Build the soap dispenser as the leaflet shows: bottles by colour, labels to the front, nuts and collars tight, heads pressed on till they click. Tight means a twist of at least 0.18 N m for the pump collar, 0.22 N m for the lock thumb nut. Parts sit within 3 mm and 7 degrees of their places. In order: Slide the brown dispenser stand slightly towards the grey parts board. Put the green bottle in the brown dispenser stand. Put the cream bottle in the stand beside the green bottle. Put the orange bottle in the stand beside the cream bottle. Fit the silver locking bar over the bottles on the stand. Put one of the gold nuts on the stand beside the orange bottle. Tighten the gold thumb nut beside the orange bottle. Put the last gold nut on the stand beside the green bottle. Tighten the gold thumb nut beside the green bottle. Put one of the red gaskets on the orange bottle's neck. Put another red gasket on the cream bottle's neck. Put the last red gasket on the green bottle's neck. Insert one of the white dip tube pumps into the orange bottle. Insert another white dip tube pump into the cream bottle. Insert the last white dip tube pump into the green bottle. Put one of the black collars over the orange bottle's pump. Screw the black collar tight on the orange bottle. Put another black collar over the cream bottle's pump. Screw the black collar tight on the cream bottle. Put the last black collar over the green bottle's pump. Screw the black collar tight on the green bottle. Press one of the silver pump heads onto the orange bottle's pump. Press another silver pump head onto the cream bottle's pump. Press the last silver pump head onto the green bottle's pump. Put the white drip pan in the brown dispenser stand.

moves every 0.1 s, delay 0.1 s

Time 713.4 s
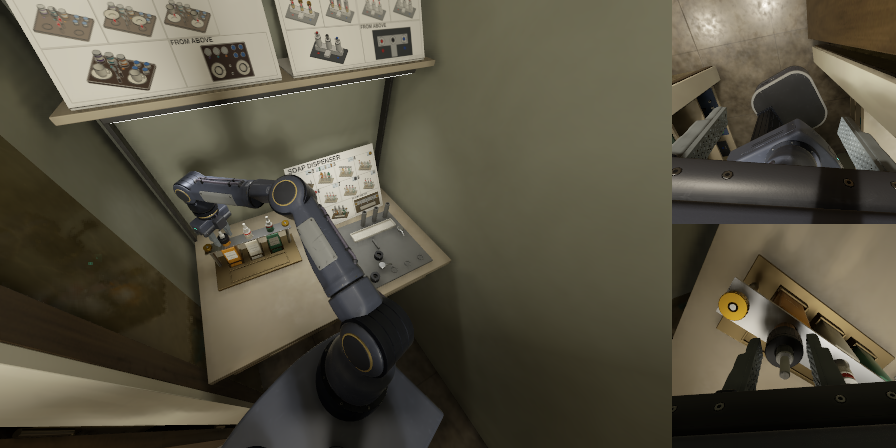C548 R400657371500600500520500598043e475590350 L399600195500600500480500598110e471547164 E455548

R501500500500438500500
R501499499500437501500
R501499499500438501500
R501499500500438500500e501507502
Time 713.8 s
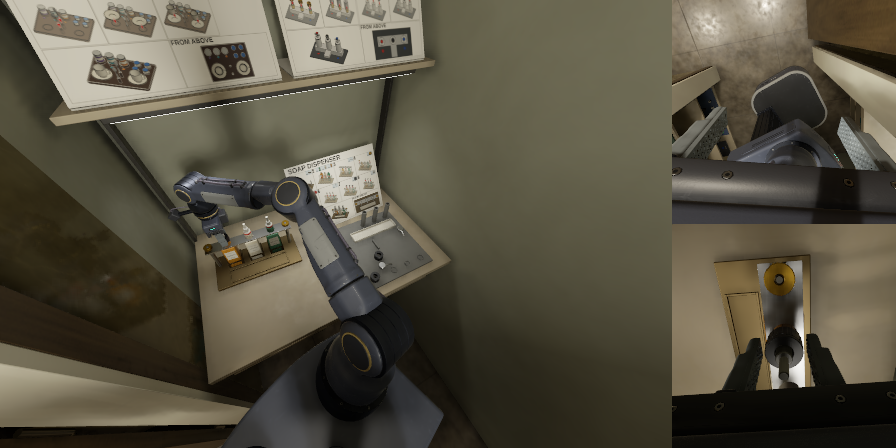C548 R400657371500600500438500578043e476591351 L399600195500600500480500598110e471547164 E455548

R501499500500438500500
R501499500500438500500
R501499499500440501500e501506503
R501499499500445501500
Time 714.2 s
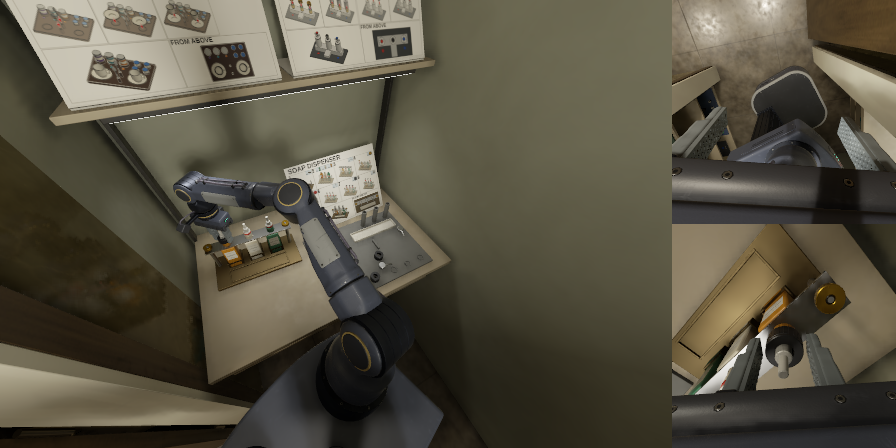C548 R400657371500600500401500513043e476593351 L399600195500600500480500598110e471547164 E455548

R501500500500455500460
R501499500500473500460
R501499499500489500460
hold
